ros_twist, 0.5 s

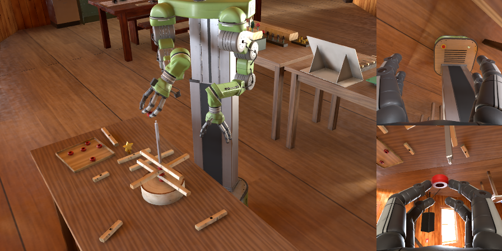R 666 54 415, 48 -43 -77, 66 75 -1, 26, tips 18 -20 147, 18 23 147, -18 18 146, -18 -18 146. L 252 174 90, 0 0 -100, 0 -100 0, 126, tips 18 74 147, 18 -74 147, -18 -74 147, -18 74 147. Base. Camera 1846 910 1131, -76 -43 -48, -46 89 -6

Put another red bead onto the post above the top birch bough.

right_twist: {linear: {x: -0.002, y: 0.041, z: -0.001}, angular: {x: 0.00, y: 0.00, z: 0.00}}
right_gripper: {position: 0.011}
right_thumb: {thumb_x: 0.000, thumb_y: 0.004, thumb_z: 0.000}
right_index: {index_x: 0.000, index_y: -0.004, index_z: 0.000}
right_middle: {middle_x: 0.000, middle_y: -0.003, middle_z: -0.002}
right_ring: {ring_x: 0.000, ring_y: 0.005, ring_z: -0.002}
left_twist: {linear: {x: 0.000, y: 0.000, z: 0.000}, angular: {x: 0.00, y: 0.00, z: 0.00}}
left_gripper: {position: 0.126}
left_thumb: {thumb_x: 0.000, thumb_y: 0.000, thumb_z: 0.000}
left_index: {index_x: 0.000, index_y: 0.000, index_z: 0.000}
left_middle: {middle_x: 0.000, middle_y: 0.000, middle_z: 0.000}
left_ring: {ring_x: 0.000, ring_y: 0.000, ring_z: 0.000}
cmd_vel: {linear: {x: 0.000, y: 0.000}, angular: {z: 0.000}}
